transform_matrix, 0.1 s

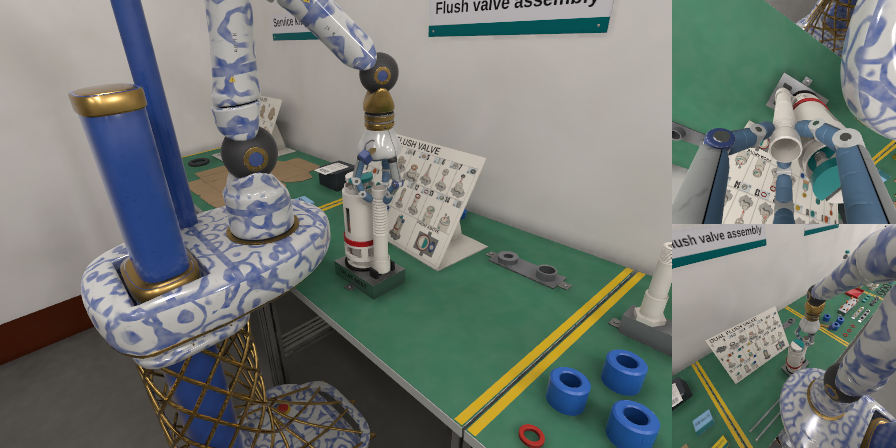R 282 -139 243, -1 2 -100, 0 100 2, 27, tips 0 -21 146, 19 12 146, -19 11 146. Base. Camera -269 -747 593, 51 73 -45, 79 -60 -8
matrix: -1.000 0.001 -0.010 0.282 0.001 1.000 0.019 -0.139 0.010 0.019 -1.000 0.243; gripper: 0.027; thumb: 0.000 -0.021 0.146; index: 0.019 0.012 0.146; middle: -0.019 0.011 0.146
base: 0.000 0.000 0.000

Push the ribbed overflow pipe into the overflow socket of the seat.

matrix: -1.000 0.001 -0.009 0.282 0.001 1.000 0.019 -0.139 0.009 0.019 -1.000 0.242; gripper: 0.012; thumb: 0.000 -0.002 0.136; index: -0.004 -0.001 0.132; middle: 0.005 -0.003 0.130
